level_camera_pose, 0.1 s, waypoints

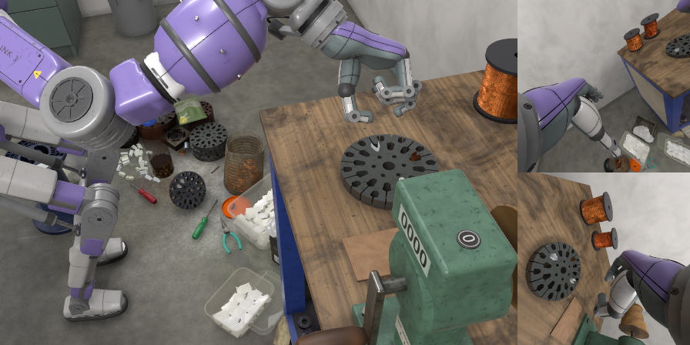R 131 458 529, 15 74 -65, 97 1 24, 16, tips 18 25 107, 17 69 108, 7 43 74, -10 40 66. L -128 387 916, 0 100 0, -98 0 -18, 96, tips 15 12 123, 21 -106 124, 4 -106 125, -13 -107 122. Camera 589, -6 71 70, 100 8 0
R533614382515574435597501524016t500500500i500500500m500500500r500500500 L468597479500600500402500482096t500500500i500500500m500500500r500500500

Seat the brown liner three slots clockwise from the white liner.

R532614382514575436597501523016i500500499m500500499
